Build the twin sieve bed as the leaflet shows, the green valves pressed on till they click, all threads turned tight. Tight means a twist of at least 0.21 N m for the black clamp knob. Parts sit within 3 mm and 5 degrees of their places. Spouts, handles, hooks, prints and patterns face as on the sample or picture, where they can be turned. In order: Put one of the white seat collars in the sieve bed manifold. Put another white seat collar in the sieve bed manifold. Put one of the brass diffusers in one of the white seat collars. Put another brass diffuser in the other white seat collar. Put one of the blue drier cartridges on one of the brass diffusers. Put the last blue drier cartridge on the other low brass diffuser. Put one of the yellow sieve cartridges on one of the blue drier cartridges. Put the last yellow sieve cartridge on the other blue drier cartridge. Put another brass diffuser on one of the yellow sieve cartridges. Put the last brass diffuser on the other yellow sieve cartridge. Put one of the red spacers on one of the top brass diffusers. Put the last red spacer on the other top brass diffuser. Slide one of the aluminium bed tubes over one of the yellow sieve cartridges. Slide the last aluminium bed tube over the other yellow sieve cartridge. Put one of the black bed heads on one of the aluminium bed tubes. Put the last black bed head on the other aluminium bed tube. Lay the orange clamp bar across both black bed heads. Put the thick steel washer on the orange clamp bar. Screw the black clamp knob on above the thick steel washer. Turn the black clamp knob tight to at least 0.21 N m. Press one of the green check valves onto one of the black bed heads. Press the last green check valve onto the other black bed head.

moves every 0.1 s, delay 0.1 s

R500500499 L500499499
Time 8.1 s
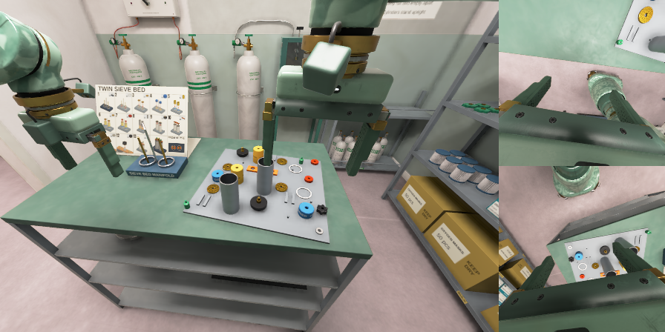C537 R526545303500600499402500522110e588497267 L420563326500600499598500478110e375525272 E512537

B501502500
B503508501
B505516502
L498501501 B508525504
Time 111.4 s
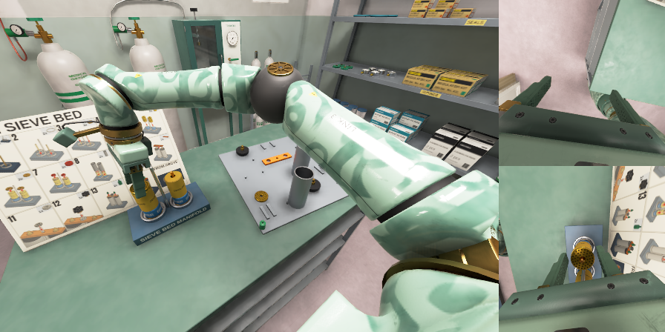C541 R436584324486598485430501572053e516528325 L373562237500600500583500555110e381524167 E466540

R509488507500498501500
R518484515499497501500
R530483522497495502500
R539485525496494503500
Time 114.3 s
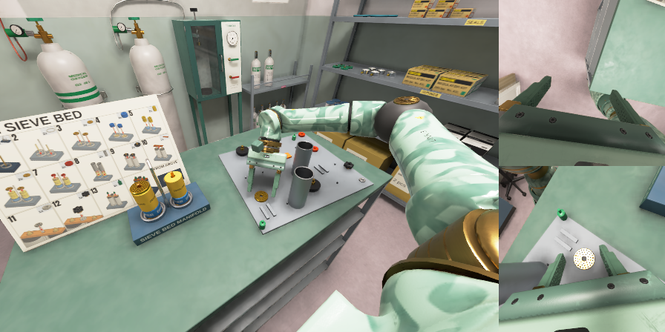C541 R514611340484583447405501530064e581545332 L373562237500600500583500555110e381524167 E466540

R501509500
R500504500
hold
hold
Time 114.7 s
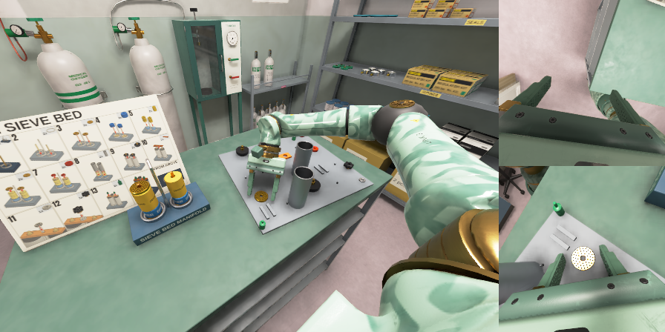C541 R514614340484584448405501530064e580546332 L373562237500600500583500555110e381524167 E466540

R501500499500500500460
R501500499500500500460
R501499499500500500460
R500499500500500500490
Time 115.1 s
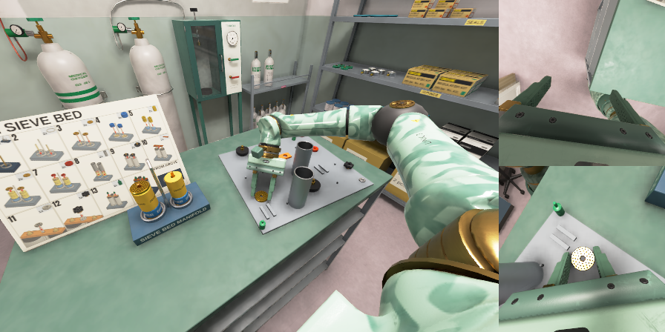C541 R514614340484584448405501530042e581546332 L373562237500600500583500555110e381524167 E466540

R500499500500500500490
R500500500500500500490
hold
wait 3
R500492500500502500500
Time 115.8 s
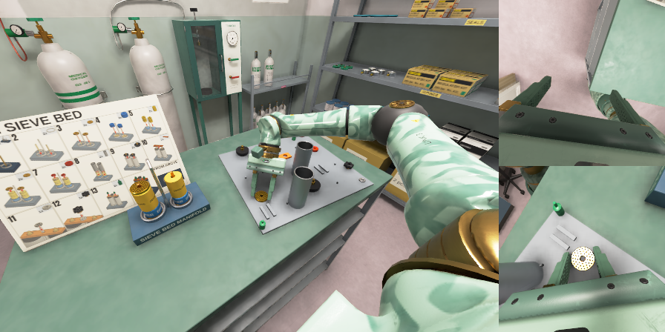C541 R514614340484584448405501530042e580546332 L373562237500600500583500555110e381524167 E466540

R499483500500505500500
R497469499500509500500
R494458499500513500500
R486456498500516500500
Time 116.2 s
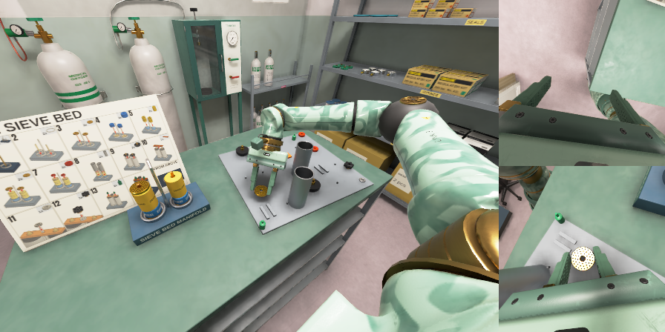C541 R512603340478584450409501542042e585542330 L373562237500600500583500555110e381524167 E466540

R476461497499518500500
R467470495499519500500
R461476495500519501500e489492504
R458481494500519501500
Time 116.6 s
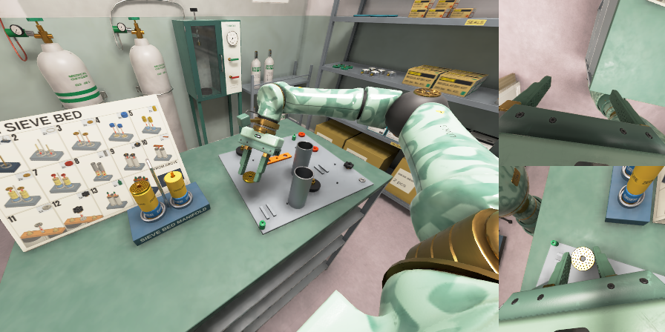C541 R500590339466584458424501564042e583539331 L373562237500600499583500555110e381524167 E466540

R457482494500519500500
R457483494500519500500
R457484495501520501500
R456485495501520501500
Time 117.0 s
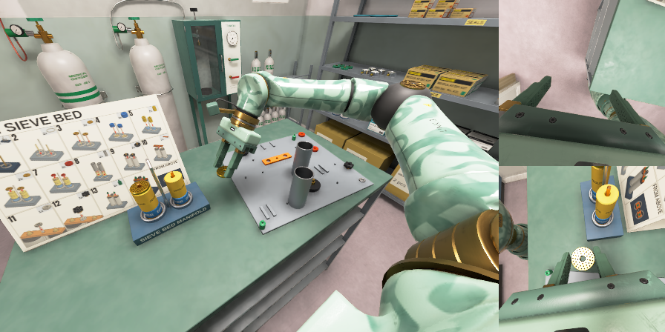C541 R479582337455584471447501585042e575537333 L373562237500600499583500555110e381523167 E466540

R456486496500519501500
R456487496500519500500
R457488497500519500500
R460491497501517501500
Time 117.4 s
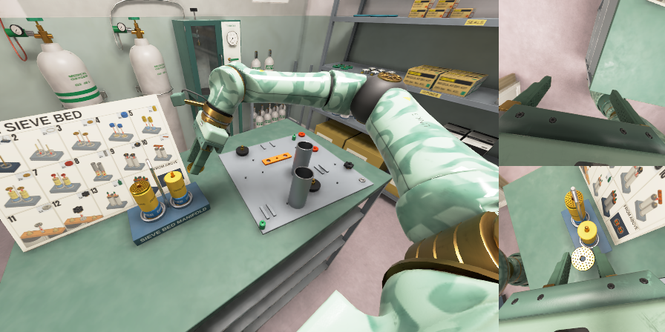C541 R463577336449584482469502595042e562533335 L373562237500600499583500555110e381523167 E466540

R466494497501515501500e473490500
R476498498501511500500
R486501499500507500500
R494502500
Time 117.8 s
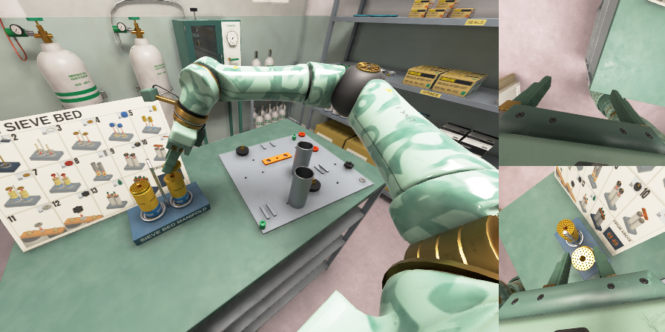C541 R453576335447584491485501599042e554530335 L373562237500600500583500555110e381523167 E466540

R499501500
hold
hold
R501504500
R501507500
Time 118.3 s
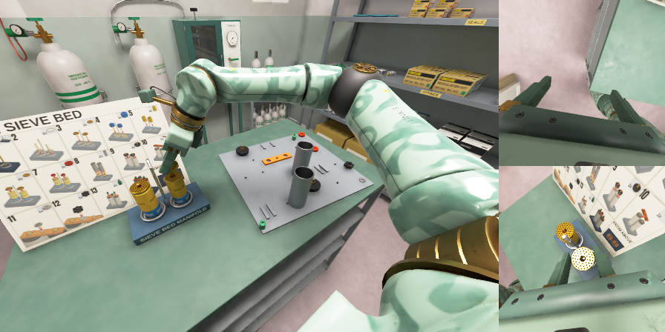C541 R452576335447584491485501599042e553531335 L373562237500600500583500555110e381523167 E466540

R500509500
R500508500
R500508499
R501508499
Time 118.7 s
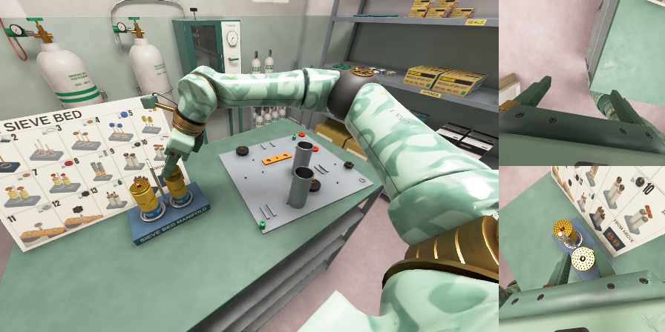C541 R452580335447584491485501599042e553533336 L373562237501600500583500555110e381523167 E466540

R501508499
R500506500
R500503500
hold
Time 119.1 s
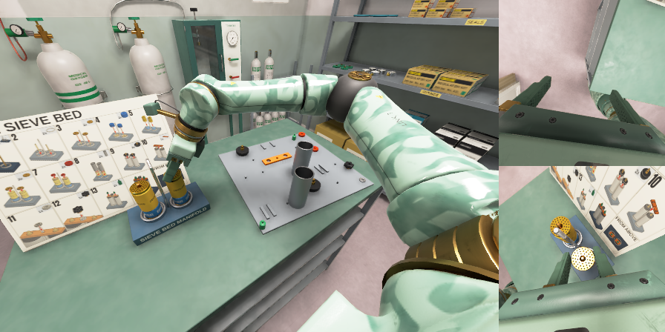C541 R452583335447584491485501599042e553534336 L373562237500600500583500555110e381523167 E466540

hold
R501500500500500500512
hold
hold
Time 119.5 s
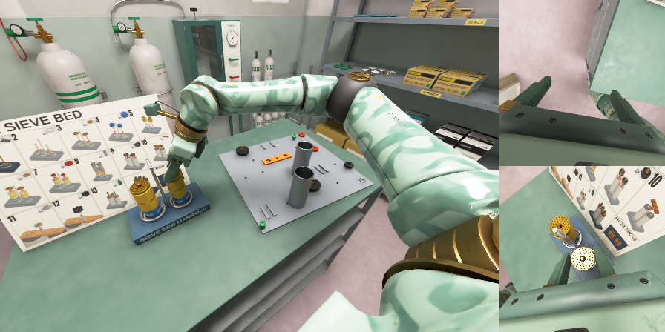C541 R452583335447584491485501599054e553534336 L373562237500600500583500555110e381523167 E466540

R500499499
R500496499
R501490500
R505487505500503500497
R512490512500506501500
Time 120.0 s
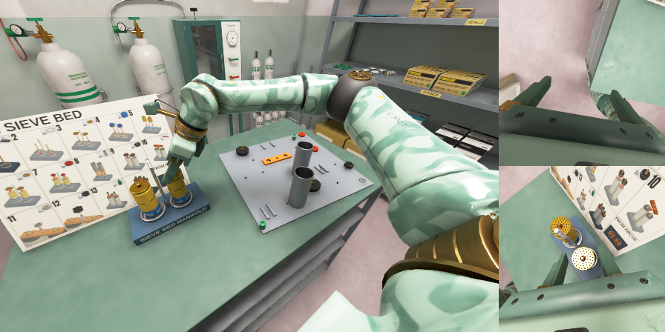C541 R452581335447584491486501599054e554533336 L373562237500600500583500555110e381523167 E466540

R522495521500510501500
R532498531500515501500
R538500537500518501500
R539502538500519502500
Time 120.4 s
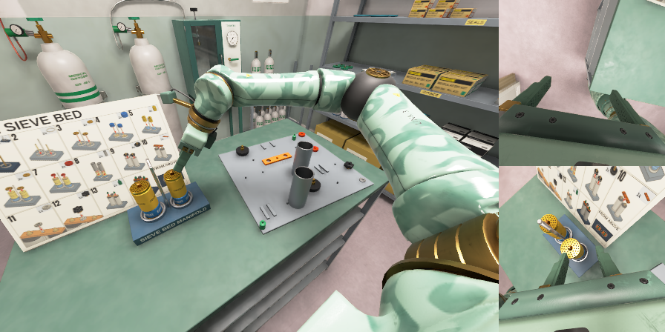C541 R463579345445583501503501600051e566533335 L373562237501600500583500555110e381523167 E466540

R539503538501519502500
R540504539501519502500
R540505538501518501500e530502491
R540507538501519501500
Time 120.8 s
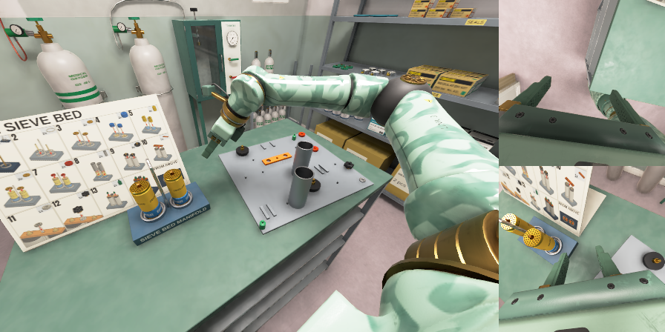C541 R482581363445582519533501594051e580536331 L373562237501600500583500555110e381524167 E466540

R540507538501519501500
R541510538501519501500
R541510538501519501500
R541511537501519501500
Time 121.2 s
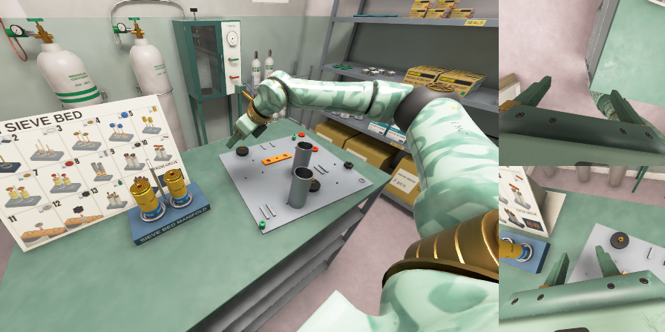C541 R499585379451580534557500582051e590538328 L373563237501600500583500555110e381524167 E466540

R541511537501519501500
R540511536502519501500
R541512536502519501500
R542512537502519501500e507502496
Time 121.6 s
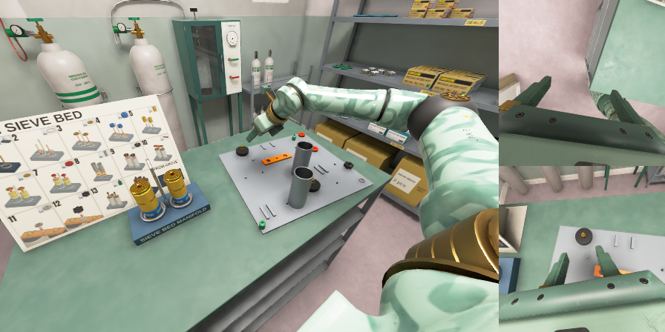C541 R514590392460579546575500566051e595541325 L373563237500600500583500555110e381524167 E466540

R542512537502519501500
R541511536502519501500
R542512536502519501500
R542511536502519501500
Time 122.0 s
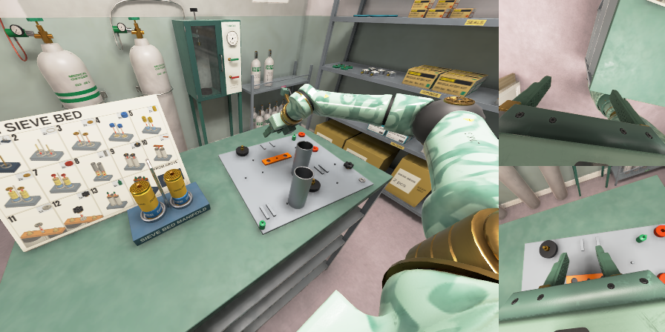C541 R531595407473578557590500543051e596543324 L373562237500600500583500555110e381524167 E466540

R542512536502519500500
R542512535502519500500
R541512535502519500500
R542511535502519500500e480504511
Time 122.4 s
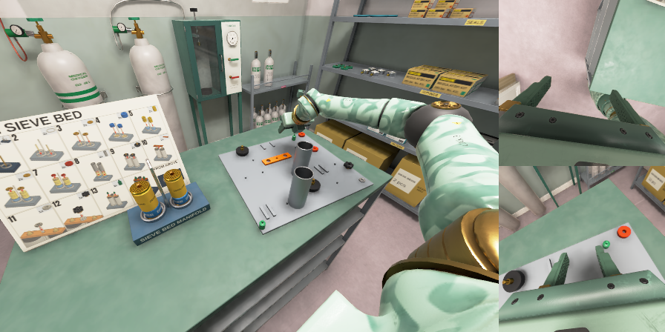C541 R550600422489576564599500517051e592545327 L373562237500600500583500555110e381524167 E466540

R539511533502518500500
R535509530503516499500
R527508523502512499500
R517504515501508500500
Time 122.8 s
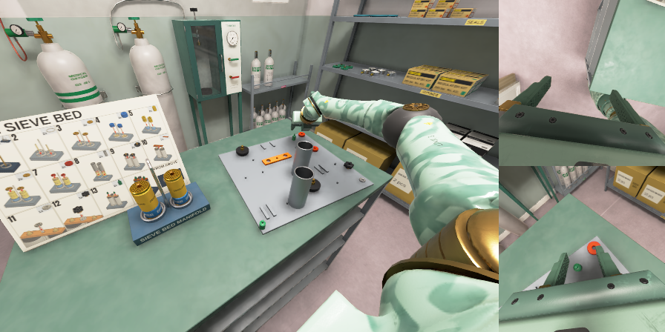C541 R566605435506574567600499493051e582548331 L373562237500600500583500555110e381524167 E466540

R509501508501505500500
hold
R500500501
hold
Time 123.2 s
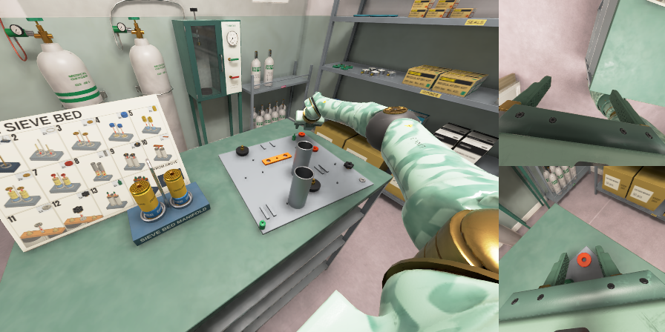C541 R570606438510573567599499487051e579550332 L373562237500600500583500555110e381524167 E466540

hold
R500503499
R500509499
R500514500
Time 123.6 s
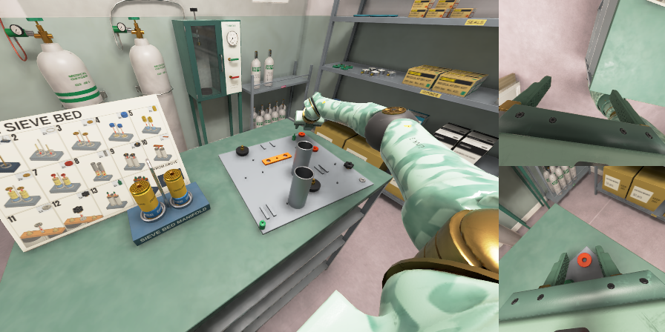C541 R570607438510573567599499487051e578550332 L373562237500600500583500555110e381524167 E466540

R500517500
R500514500
R500510499
hold
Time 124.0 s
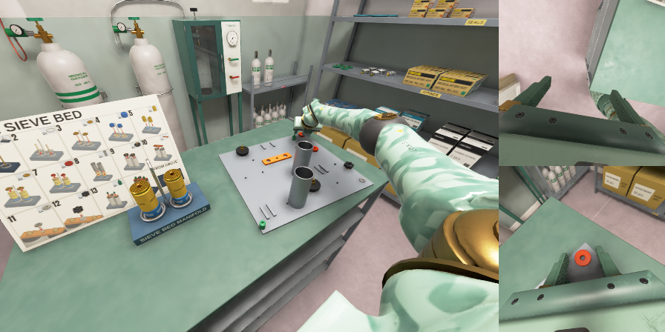C541 R569613438510573567599499487051e576554332 L373562237500600500583500555110e381523167 E466540

hold
R500499500
R500499500500500500460
R500500500500500500460
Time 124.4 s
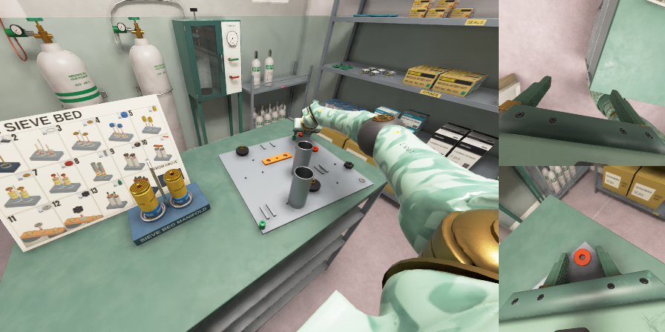C541 R570614438510573567599499487050e576554333 L373562237500600500583500555110e381524167 E466540

R500500500500500500460
R500500499500500500490
R500500499500500500490
R500500500500500500490
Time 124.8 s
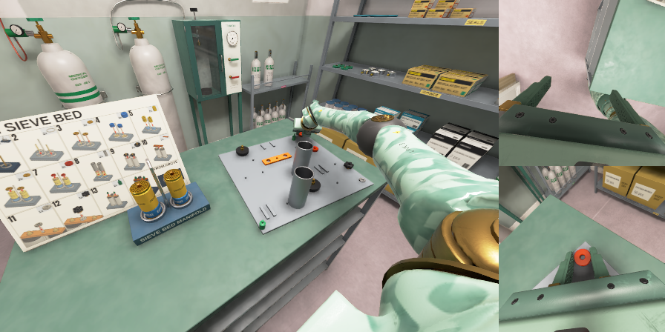C541 R569614438510573567599499487030e576554333 L373562237500600500583500555110e381524167 E466540

hold
hold
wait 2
R500492500
R499484499
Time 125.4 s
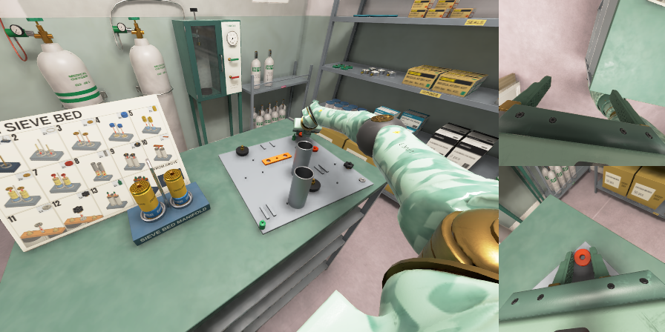C541 R569613438510573567599499487030e576553333 L373562237500600500583500555110e381524167 E466540

R495476494
R487472487
R475474477
R465480469
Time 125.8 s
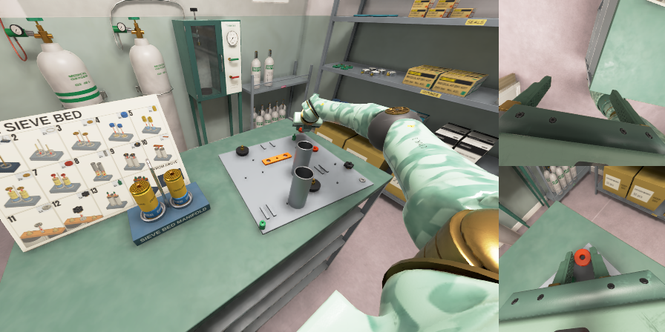C541 R565604435510573567599499487030e583546330 L373562237500600500583500555110e381523167 E466540

R460483464
R459483463
R459483463e501487500
R458484464499501500500
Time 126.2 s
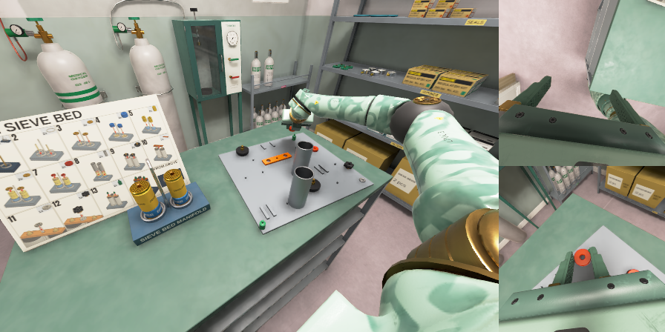C541 R549597420510573568599499487030e588541328 L373562237500600499583500555110e381523167 E466540

R457484463
R458484463
R458483463
R458484463
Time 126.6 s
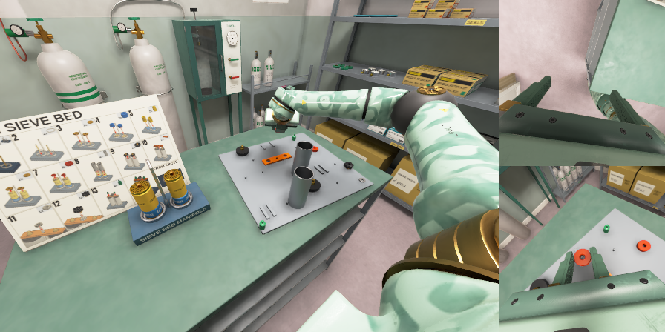C541 R531590406510573567599499486030e584537330 L373562237500600499583500555110e381524167 E466540

R458484463e476484507
R458484464
R458483463
R458483463
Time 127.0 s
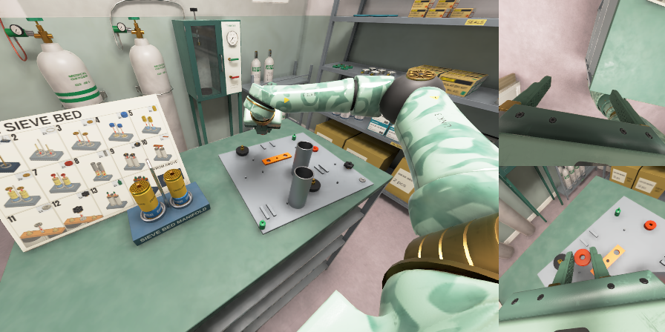C541 R514583391510573567599499486030e574530333 L373562237500600499583500555110e381523167 E466540

R458483463e463475503
R458483463500501500500e460474500
R459483463e460479498
R459483464e459479495
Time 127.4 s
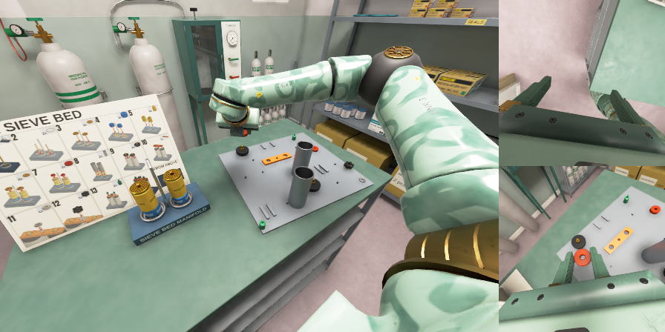C541 R496576376511573567599499485030e559522333 L373562237500600499583500555110e381524167 E466540

R459483464e458476491
R459482464e456478488
R459484463
R459484464
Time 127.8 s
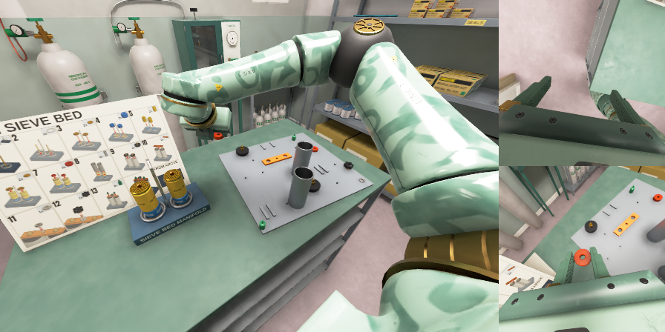C541 R478569362511573567599499485030e540513329 L373562237500600499583500555110e381524167 E466540

R459483464
R459484463
R459485462500500500500
R459487463
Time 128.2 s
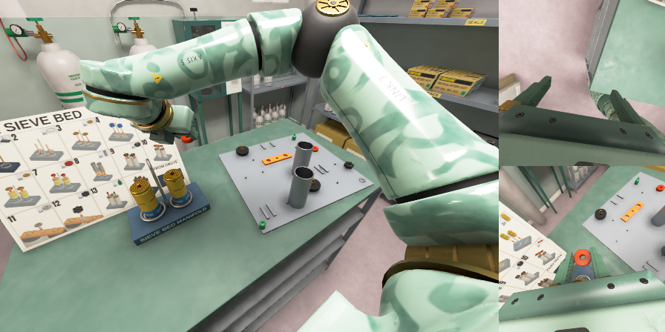C541 R461562347511573567599499484030e522508320 L373562237500600499583500555110e381523167 E466540

R460489464
R462494465500500501500
R469506470
R477520476
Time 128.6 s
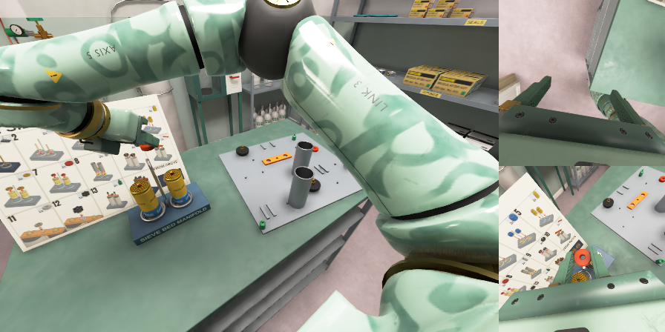C541 R444559333512573567599499484030e506508309 L373562237500600499583500555110e381523167 E466540

R486532485500500500500
R492537491
R496530496
R499519499
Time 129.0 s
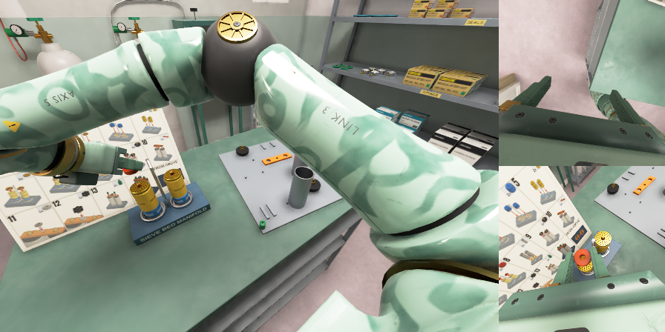C541 R438572327512573567599499484030e499516308 L373562237500600500583500555110e381523167 E466540

R501509500
hold
hold
hold
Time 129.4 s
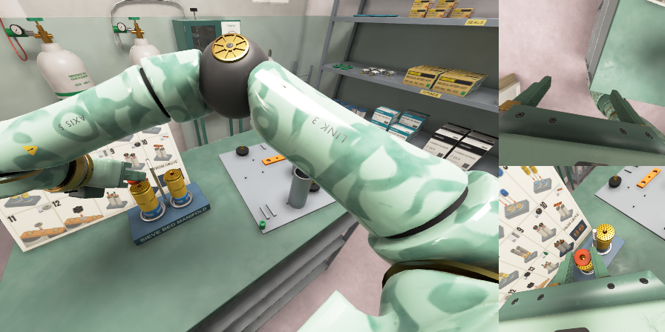C541 R438576327512573567599499484030e499518308 L373562237500600500583500555110e381523167 E466540

R501503500
R501506500
R501508500
R500508500
R500508500
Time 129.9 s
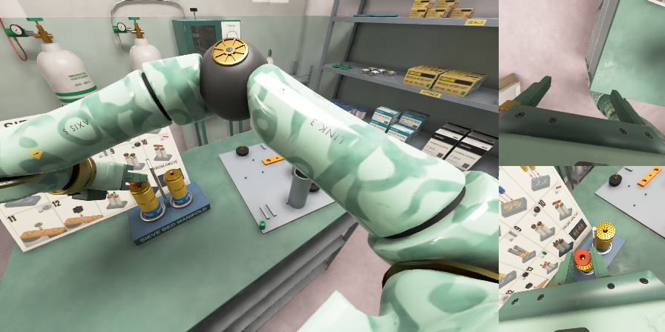C541 R438578327512573567599499484030e499520309 L373562237501600500583500555110e381524167 E466540

R501507500
R501504499
hold
hold
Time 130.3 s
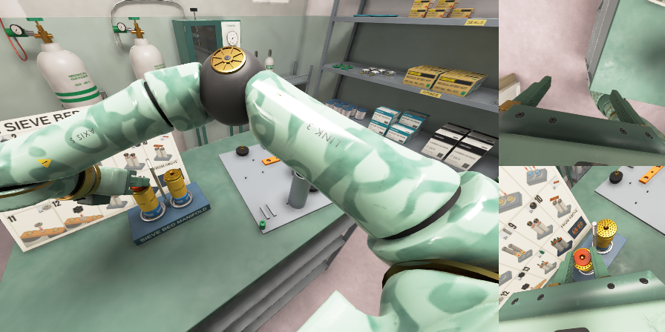C541 R438581327512573567599499484030e498521309 L373562237500600500583500555110e381524167 E466540

hold
R500500500500501500511
hold
hold
hold
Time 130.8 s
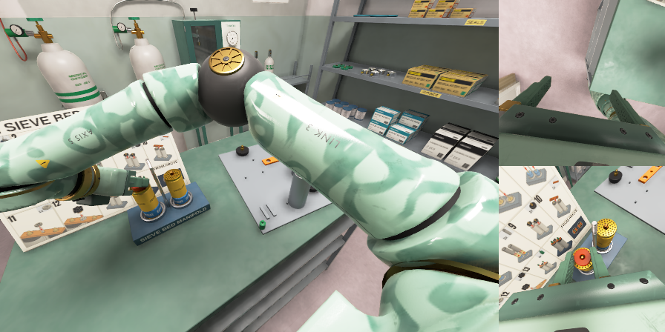C541 R438581327512573567599499483030e498521309 L373562237500600500583500555110e381524167 E466540

hold
hold
R501498500
R501492500
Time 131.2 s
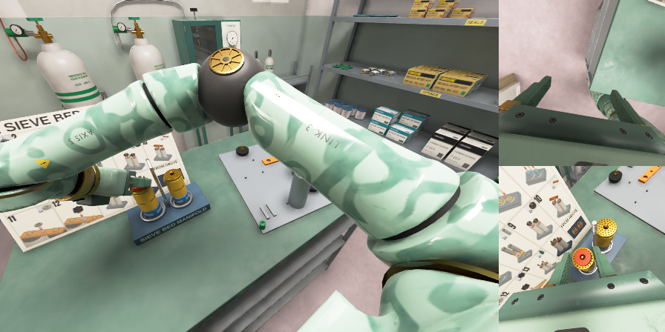C541 R438581327512573567599499483041e498521309 L373562237501600500583500555110e381523167 E466540

R501483500
R503469501499500500500
R507459503499501501510
R517458508498501501500
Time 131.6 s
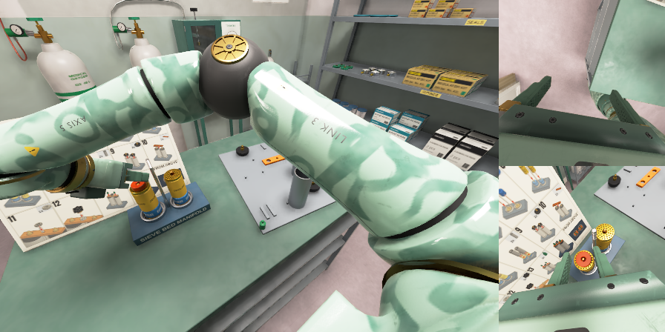C541 R439572327512574566599499483041e501514308 L373562237501600500583500555110e381523167 E466540

R528464514498501500500
R539478521498502500500
R546491524e543491527
R550500526499501500500e546498529
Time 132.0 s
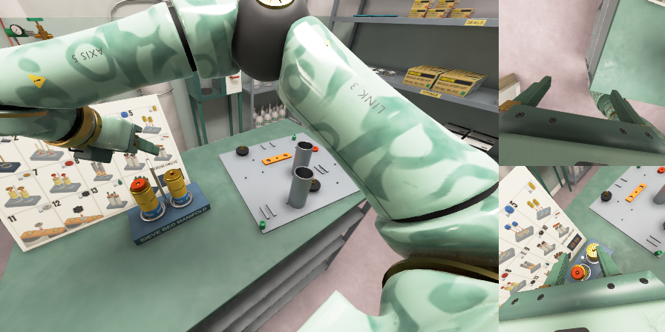C541 R451560334513575564598500481051e516506316 L373562237501600500583500555110e381524167 E466540

R550504526499501500500
R550505526498502500500
R550506526
R550506526499502500500
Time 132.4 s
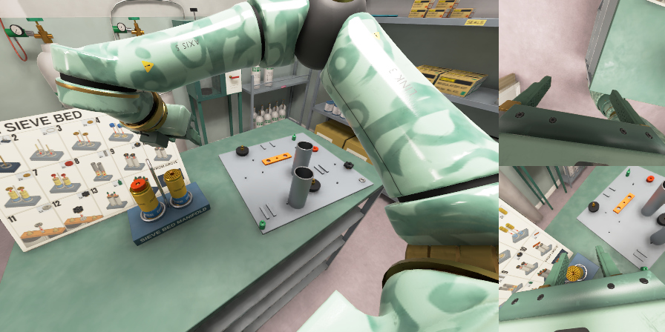C541 R472561344513577562598500480051e537507325 L373562237501600500583500555110e381524167 E466540

R550506526499502499500
R549505526498502499500
R549505525
R549505525499501500500
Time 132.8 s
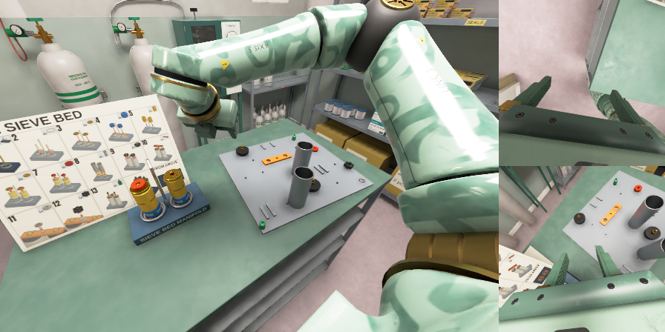C541 R493564354515578560597499478051e559510329 L373562237501600500583500555110e381524167 E466540

R549506526499501500500
R549506526498502500500
R548507526
R548510526499502500500
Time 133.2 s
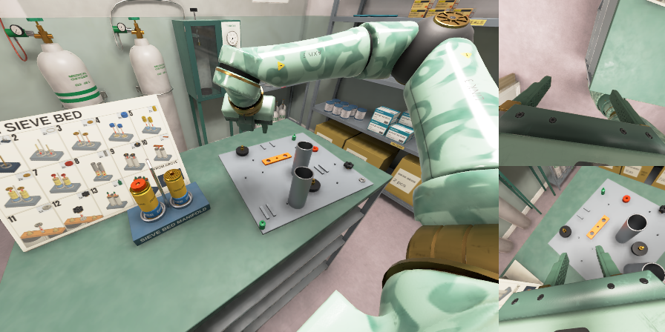C541 R513567365515580558597499476051e579516327 L373562237501600500583500555110e381524167 E466540

R547513527499502500500
R545515528499501501500
R544518528499501500500
R543521528499502500500
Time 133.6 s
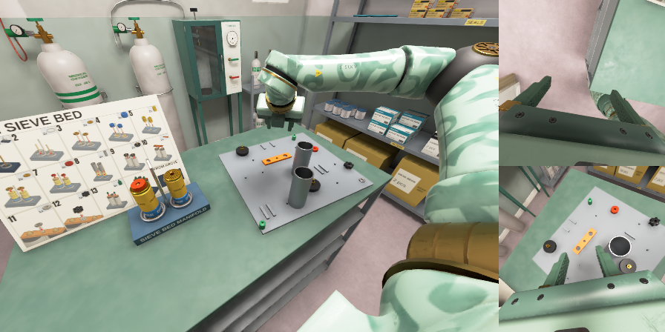C541 R533573376515581556597500475051e595526322 L373562237501600500583500555110e381524167 E466540

R541523528499502500500
R539526528499501500500
R538528528499501500500
R537530528499501501500
